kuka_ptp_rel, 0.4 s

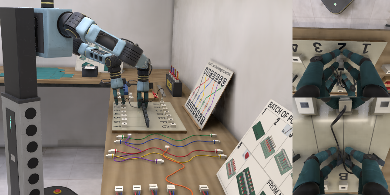R joints 46 56 -70 97 64 -76 -11, 444 -280 30, 0 0 -100, 62 78 0, 19, tips 19 -19 131, 19 17 131, -19 17 131, -19 -16 131. L joints 59 -18 -96 65 54 -75 -39, 353 -200 45, 13 -11 -98, 61 79 -1, 4, tips 18 10 131, 19 -10 131, -19 -13 132, -19 13 132. Torso joints 760. Base. Camera -784 -1591 509, 67 70 -24, 73 -69 3

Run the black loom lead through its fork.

R: PTP_REL {A1 -0.01, A2 0.02, A3 0.00, A4 0.05, A5 -0.03, A6 0.00, A7 0.04}
R: GRIP(18.9)
R: SET_thumb({thumb_x 0.0, thumb_y 6.7, thumb_z -0.9})
R: SET_index({index_x 0.0, index_y -11.2, index_z -2.1})
R: SET_middle({middle_x 0.0, middle_y -11.3, middle_z -2.6})
R: SET_ring({ring_x 0.0, ring_y 11.3, ring_z -2.6})
L: PTP_REL {A1 0.09, A2 1.97, A3 -1.18, A4 4.53, A5 -2.76, A6 0.74, A7 2.97}
L: GRIP(4.1)
L: SET_middle({middle_x 0.0, middle_y 1.1, middle_z -1.0})
L: SET_ring({ring_x 0.0, ring_y -0.9, ring_z -1.0})
